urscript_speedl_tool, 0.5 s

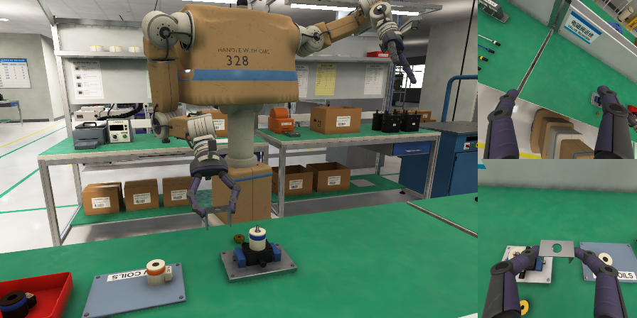R -51 273 605, 21 64 -74, -96 0 -27, 49, tips 0 -34 146, 0 31 146. L 507 -36 934, 10 77 -63, -73 -37 -57, 126, tips 0 75 146, 0 -74 147. Base. Camera 419, 0 25 97, 100 0 0

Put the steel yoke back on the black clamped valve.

speedl(in_tool([0.009, -0.163, 0.012, 0.00, 0.00, 0.00]), a=5) # right
rq_move(187) # right
set_thumb([0.000, -0.002, 0.001]) # right
set_index([0.000, 0.002, 0.002]) # right
speedl(in_tool([0.000, -0.001, 0.000, 0.00, 0.00, 0.00]), a=5) # left
rq_move(0) # left
set_thumb([0.000, 0.000, 0.000]) # left
set_index([0.000, 0.000, 0.000]) # left
set_base([0.000, 0.000, 0.000])
